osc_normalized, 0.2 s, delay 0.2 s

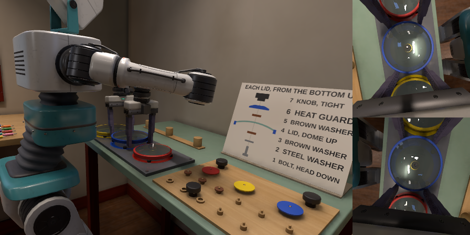R 300 -123 32, 0 4 -100, 100 -7 -1, 86. L 310 38 34, -1 -11 -99, -100 5 0, 86. Base. Camera -190 -850 308, 67 71 -19, 73 -68 4

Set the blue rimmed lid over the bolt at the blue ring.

[0.002, -0.018, -0.027, 0.005, -0.004, -0.001, -0.48, 0.004, 0.016, -0.034, 0.000, 0.000, 0.000, -0.48, 0.000, 0.000, 0.000]
